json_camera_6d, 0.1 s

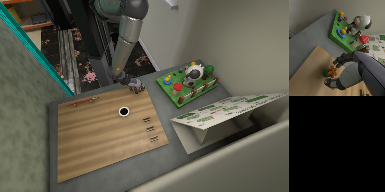R -48 -38 802, 0 54 84, 99 -9 6, 40, tips 12 13 105, 20 66 105, 6 65 105, -8 34 55. Base. Camera 702, 1 -54 -84
{"arm": {"position": [-0.048, -0.038, 0.802], "rotation": [-0.108, -0.838, 0.534, 0.994, -0.088, 0.062], "gripper": 0.040, "thumb": [0.012, 0.013, 0.105], "index": [0.020, 0.066, 0.105], "middle": [0.006, 0.065, 0.105], "ring": [-0.008, 0.034, 0.055]}, "base": [0.000, 0.000, 0.000]}

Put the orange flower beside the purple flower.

{"arm": {"position": [-0.048, -0.038, 0.802], "rotation": [-0.108, -0.838, 0.534, 0.994, -0.088, 0.062], "gripper": 0.032, "thumb": [0.012, 0.017, 0.105], "index": [0.020, 0.061, 0.105], "middle": [0.006, 0.060, 0.105], "ring": [-0.008, 0.034, 0.055]}, "base": [0.000, 0.000, 0.000]}
